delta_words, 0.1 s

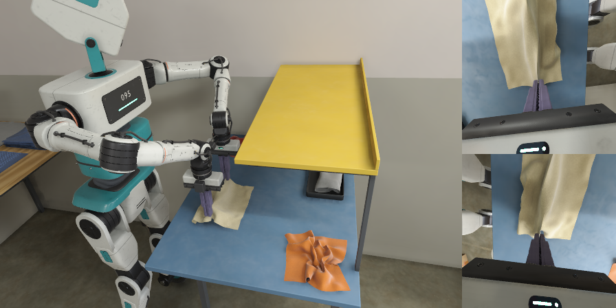R -149 782 897, 0 100 0, 96 0 -27, 2. L -87 782 1108, 0 100 0, -96 0 26, 2. Base. Camera 841, -4 52 85, 100 9 0

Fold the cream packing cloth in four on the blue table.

R left 2 up 11 away 1 cw 1 close 2 L up 11 cw 2 close 2 B500500500
